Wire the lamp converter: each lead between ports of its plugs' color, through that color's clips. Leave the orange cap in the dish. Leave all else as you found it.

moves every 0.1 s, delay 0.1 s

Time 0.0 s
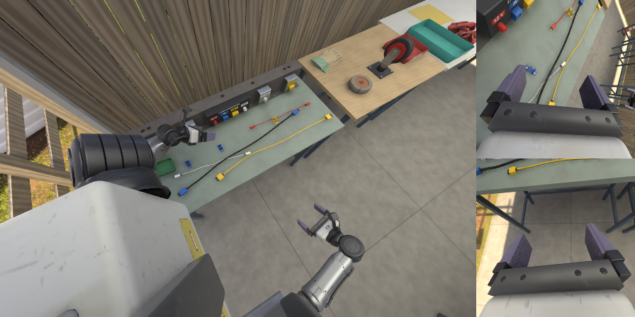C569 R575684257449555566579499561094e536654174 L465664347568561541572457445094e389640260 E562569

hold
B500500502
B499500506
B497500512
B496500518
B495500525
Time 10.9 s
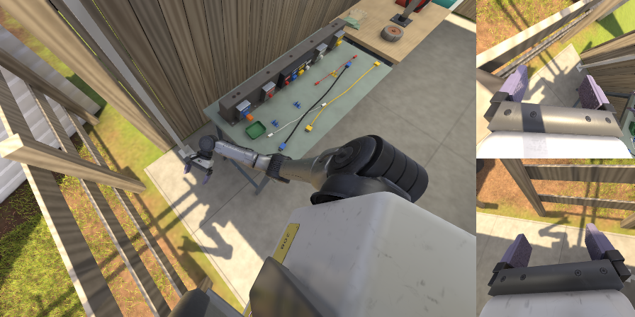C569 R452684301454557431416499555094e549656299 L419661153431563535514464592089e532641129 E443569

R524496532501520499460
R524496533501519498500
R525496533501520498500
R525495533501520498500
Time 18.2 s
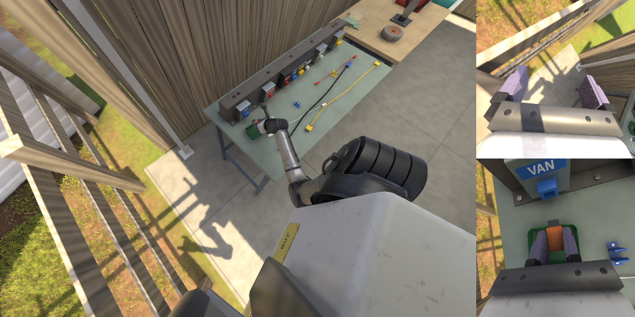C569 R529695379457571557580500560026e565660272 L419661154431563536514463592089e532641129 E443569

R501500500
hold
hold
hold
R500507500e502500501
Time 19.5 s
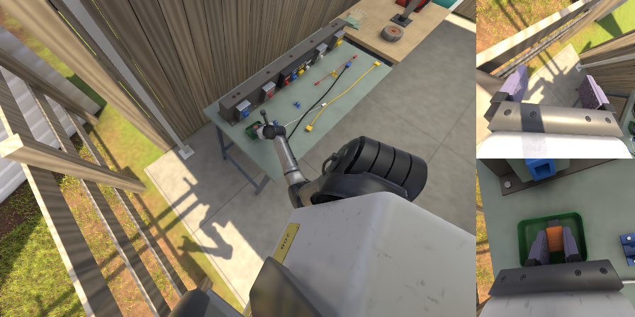C569 R528705379458571557580500560026e565660273 L419661154431563536514463592089e532641129 E443569

R501500499500500500515
hold
R501500500
hold
hold
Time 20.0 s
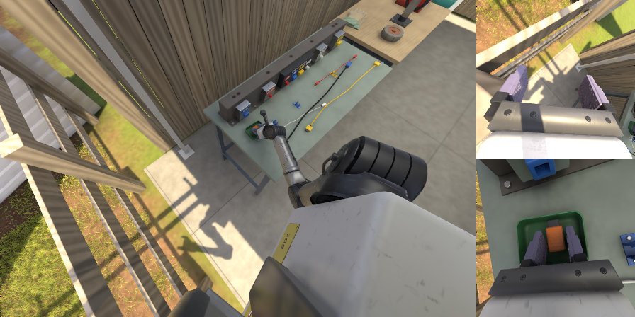C569 R528705379458570557580500560041e565660273 L419661154431563536514463592089e532641129 E443569

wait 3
L501492501
L500483504501500500500
L497477512503502502500
L493478520504504503505
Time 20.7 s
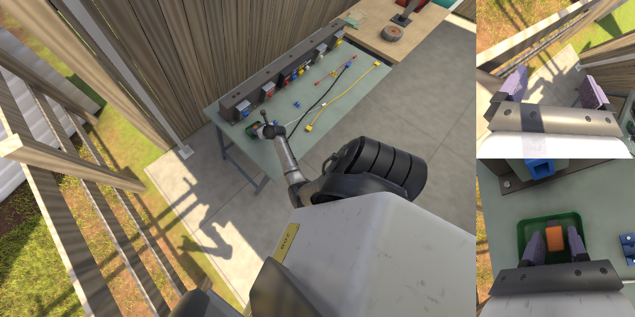C569 R529705378458571557580500560041e565660273 L419657155431563537514462591090e531641129 E443569

L492483530506506504500
L492488536508507505500
L493491540509508505500
L493491541509508504500
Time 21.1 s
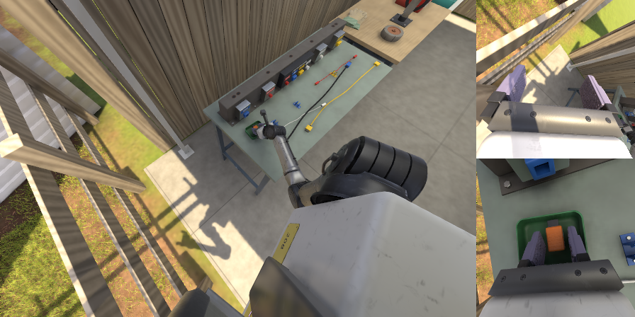C569 R528705379458571557580500560041e565660273 L416650170432553550526454585094e525645131 E443569

L492491542509508504500
L492492542510508503500
L492492542510508503500
L493491541510508502500
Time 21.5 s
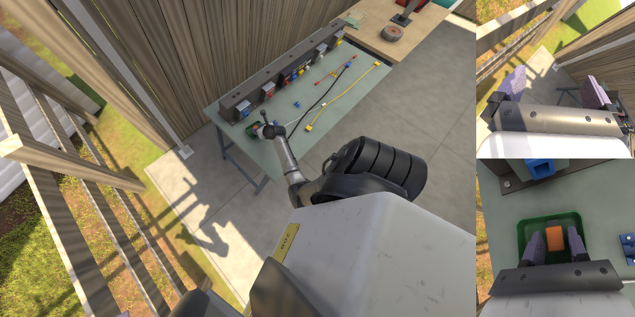C569 R528705379458571557580500560041e565660273 L413647185435544562536445576094e518650137 E443569

L493492541510508502500
L493492540509507501500
L493492541509507501500
L493492540509507500500
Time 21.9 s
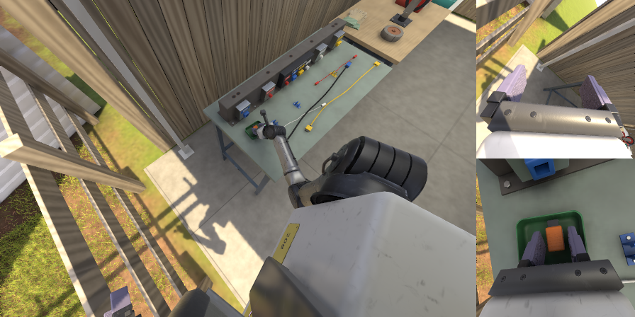C569 R528705379458571557580500560041e565660273 L410643204443532576546436562094e510655144 E443569

L494493536509506500500
L495494529507505500500
L497497517504503500500
L499499506
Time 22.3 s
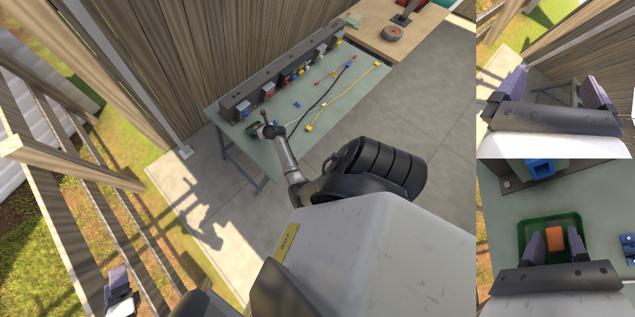C569 R528705379458570557580500560041e565660273 L408640216448524582550430552094e503658151 E443569

hold
hold
R501490499
R502479497
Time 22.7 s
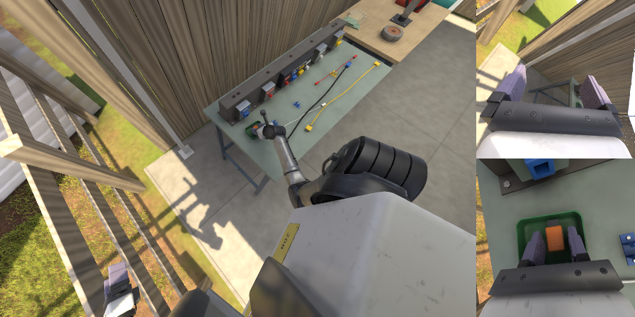C569 R528704378458571557580500560041e565660273 L408640216448524582550430551094e503658151 E443569

R505471495500498500500
R507469494500496500500
R509473493500492500500
R510480492500488500500
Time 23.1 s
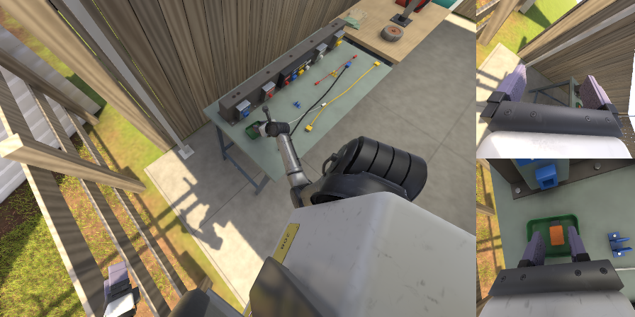C569 R531692376455571554577500564041e570660271 L408640216448524582550430551094e503658151 E443569

R511488492500483500500
R512493492500480500510e542490512
R513496492500480500500e541488514
R514496491500480500500
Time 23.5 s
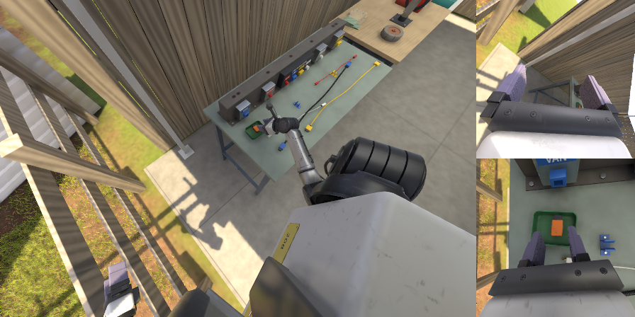C569 R535688373444571543560500580041e586656275 L408640216448524582550430551094e503658151 E443569

R513497491500479501500
R513498491500479501500
R514499491500480500500
R514499491500480500500
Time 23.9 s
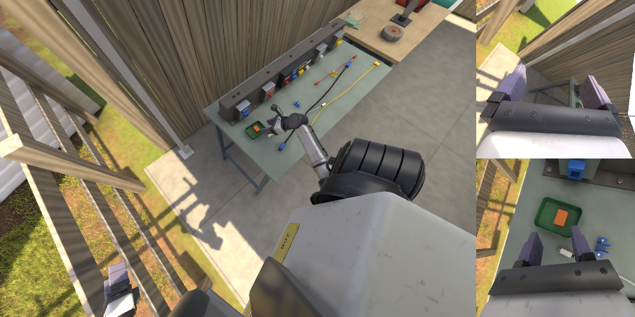C569 R541687368433570523532500595051e598651280 L408640216448524582550430551094e503658151 E443569

R514499491500480500500
R515500492500480500500
R514500491500480500500
R514500491500480500500
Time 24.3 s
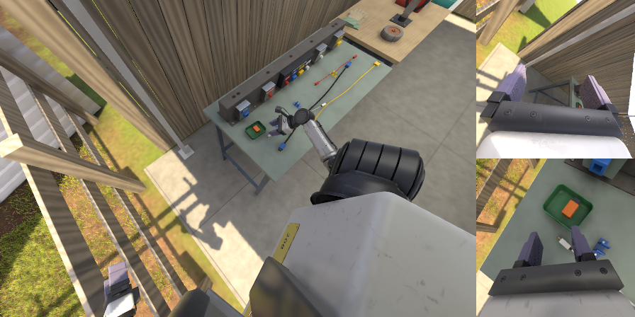C569 R547687365429570503503500600051e605646286 L408640216448524582550430551094e503658151 E443569

R514500491499480500500
R515500492499480500500
R516501491500480500500
R516502491500480500500
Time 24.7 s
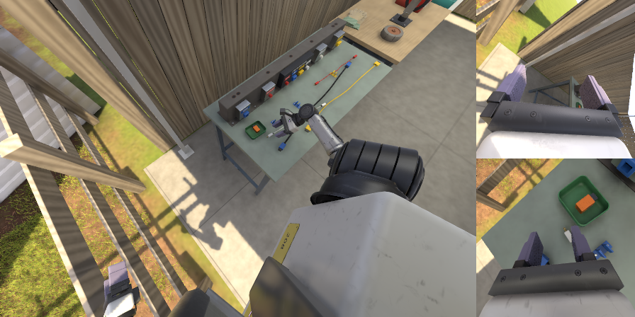C569 R554687361431570482475500597051e610641293 L408640216448524582550430551094e503658151 E443569

R516503491500479500500
R515503492500479500500
R516504491500480500500
R516505491500480500500
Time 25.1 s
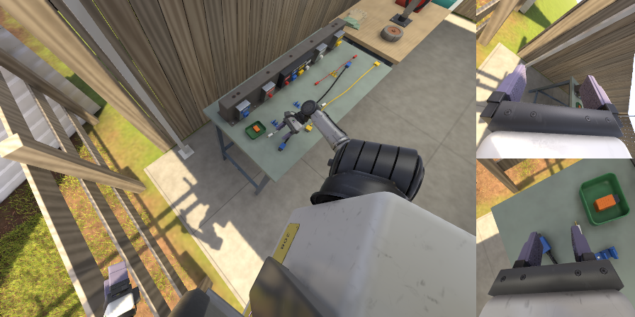C569 R559688358438570465450500587051e612637299 L408640216448524582550430551094e503658151 E443569

R516507491500480500500
R515507493500481500500
R513509494500484500500
R510509495500488499500
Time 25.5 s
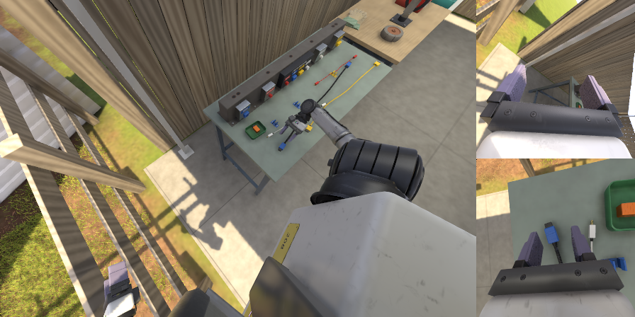C569 R566692354451570448427499568051e613634304 L408641216448524582550430551094e503658151 E443569

R506509497500494499500
R502508499500497500500
R500506500
hold
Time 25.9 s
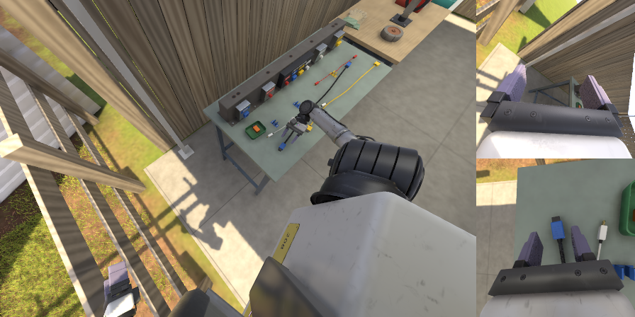C569 R568695353455570445423500563051e612634306 L408640216448524582550430551094e503658151 E443569

hold
hold
R496507496500499499500
R493514492500497499500
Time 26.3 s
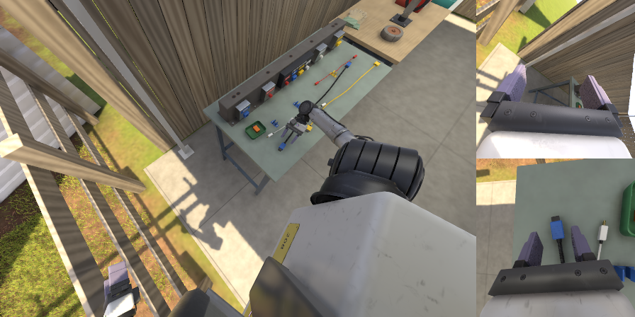C569 R567696353455570445422500563051e612634306 L408641216448524582550430551094e503658151 E443569

R491518491499497500500
R492519492500497500500
R495517495
R497513497
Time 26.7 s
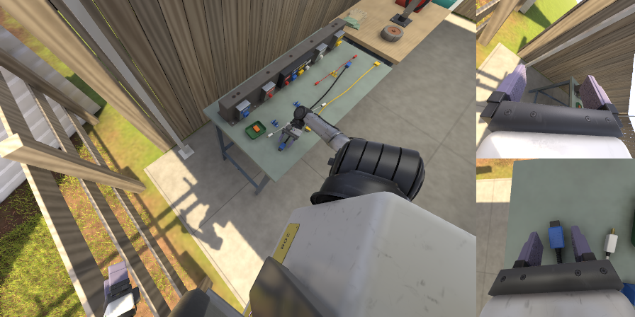C569 R564704350458570443420500560051e608637306 L408640216448524582550430551094e503658151 E443569

R499507499
R500503499
hold
R500500500500500500460
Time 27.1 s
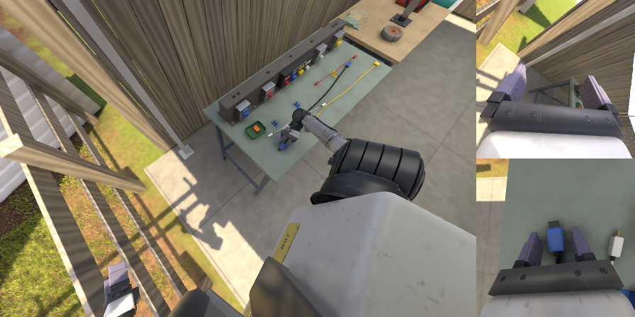C569 R564705349458570443420500560051e607637306 L408640216448524582550430551094e503658151 E443569

R500500500500500500460
R500500500500500500460
hold
R500500500500500500460
R500500500500500500461
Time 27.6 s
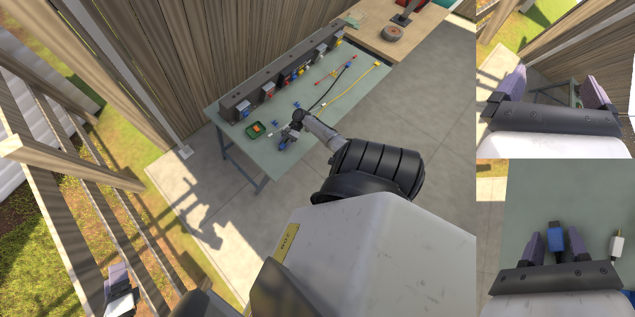C569 R564705349458570443420500560029e607637306 L408640216448524582550430551094e503658151 E443569

hold
hold
hold
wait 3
R499491500
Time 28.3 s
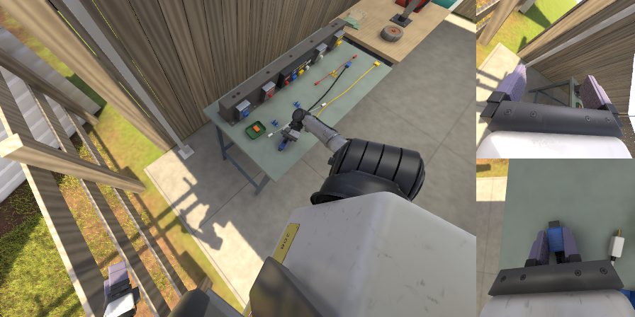C569 R564705349458570443420500560026e607637306 L408640216448524582550430551094e503658151 E443569

R498481500500502500500
R495474499500505500500
R491472498499508500500
R485474497499512500500
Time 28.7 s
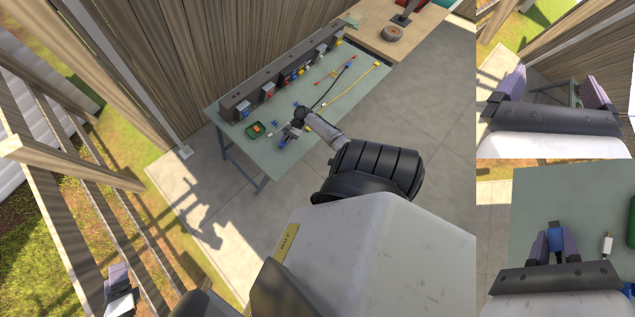C569 R562696349454571446424501565026e611636303 L408641216448524582550430551094e503658151 E443569

R481478498500516500500
R479485499500519501500
R479491500500520501500
R479496502500520500500
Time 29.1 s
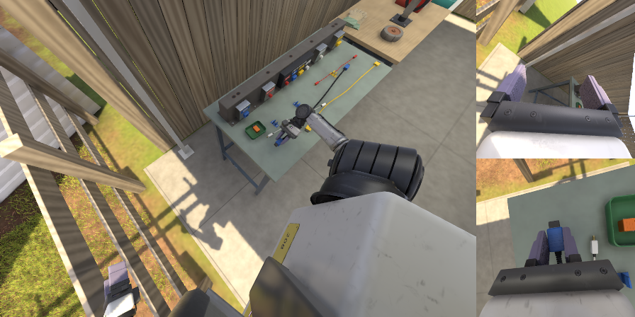C569 R553689349441570461445500584026e612638295 L408640216448524582550430551094e503658151 E443569

R479499505500519500500
R479500509500519500500
R480500511500520500500
R482500513500520500500
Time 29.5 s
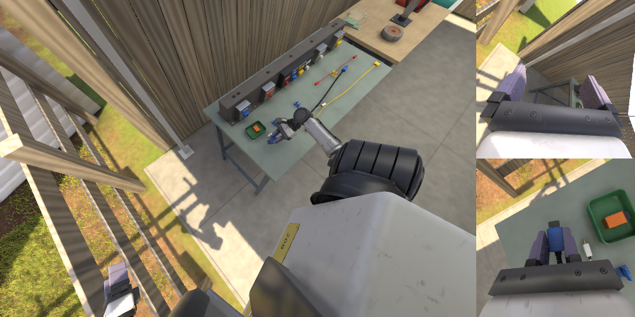C569 R544689352432570478470501596026e608643289 L408640216448524582550430551094e503658151 E443569

R484500515501519500500
R486500517501519500500
R487500519500520500500
R488500520500520500500
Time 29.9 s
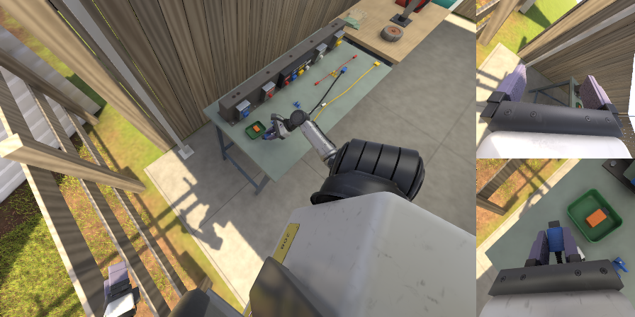C569 R539689360429570498498501600026e603647286 L408640216448524582550430551094e503658151 E443569

R488500520500520500500
R489500520500520500500
R490500520500520500500
R491500520501520499500
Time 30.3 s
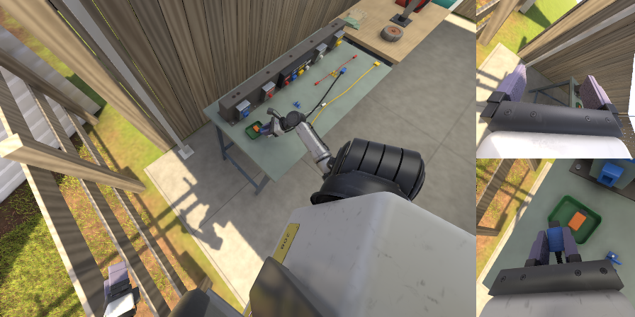C569 R535689367430570515522501597026e596651284 L408640216448524582550430551094e503658151 E443569

R491500520501520499500
R491501520500520500500
R490503520500520500500
R490506519500520500500
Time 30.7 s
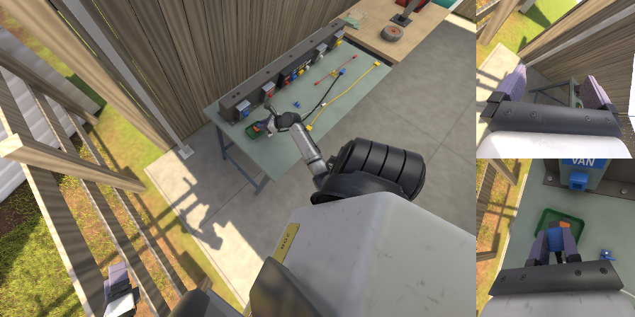C569 R530690376439570537552500586026e587655282 L408641216448524582550430551094e503658151 E443569

R490509518500519500500
R490510518500518500500
R489510518500517499500
R488508517500513499500
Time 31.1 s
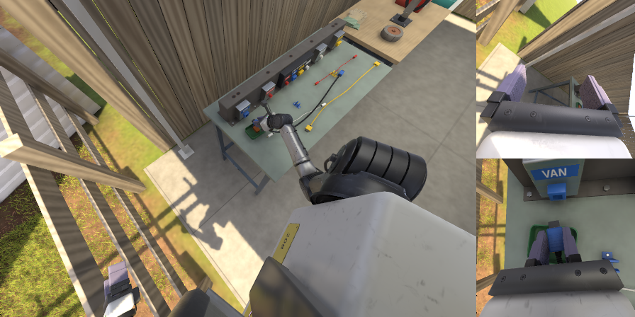C569 R527693383448570549569500572026e573658282 L408641216448524582550430551094e503658151 E443569

R488506514500508499500
R491503512500504500500
R493501508500502500500
R496500505
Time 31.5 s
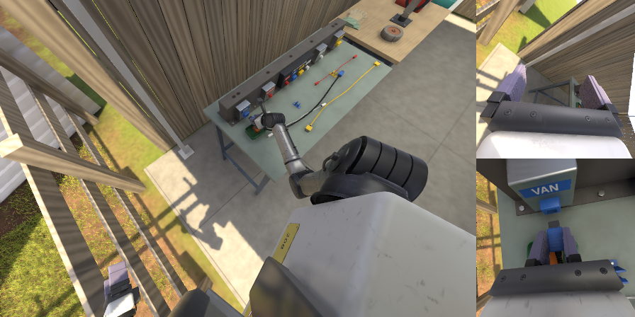C569 R522695389453570553575500567026e566659285 L408641216448524582550430551094e503658151 E443569

hold
hold
hold
R497500502500501500500
R495500504501502501500
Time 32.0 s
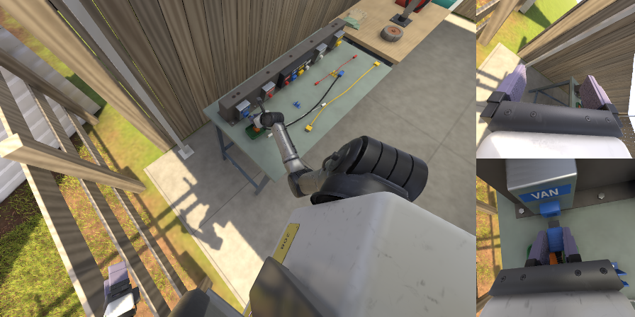C569 R522695389453570553575500567026e565659286 L408641216448524582550430551094e503658151 E443569

R493500506
R493500506501502501500
R492499508
R491499509
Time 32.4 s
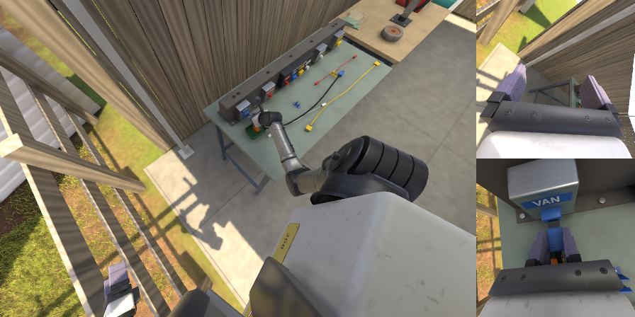C569 R520695391453569555576500565026e563659287 L408641216448524582550430551094e503658151 E443569

R487499513
R484499517
R481498521
R478498524
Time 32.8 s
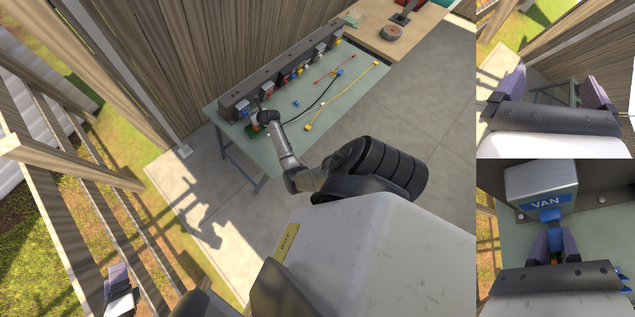C569 R519695392454571553576500565026e560658290 L408641216448524582550430552094e503657151 E443569

hold
R494496507501500501500 B500500500
hold
hold
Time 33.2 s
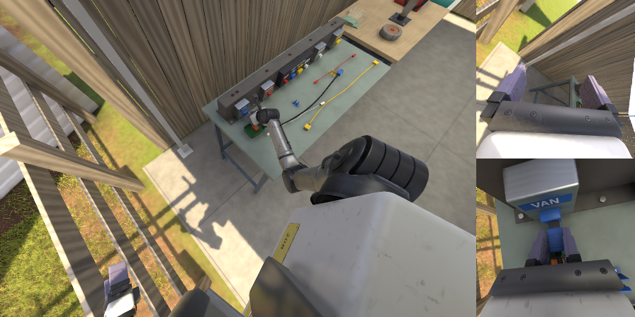C569 R520695391455572552576500565026e561659288 L408641216448524582550430551094e503658151 E443569

hold
hold
R494497506
hold
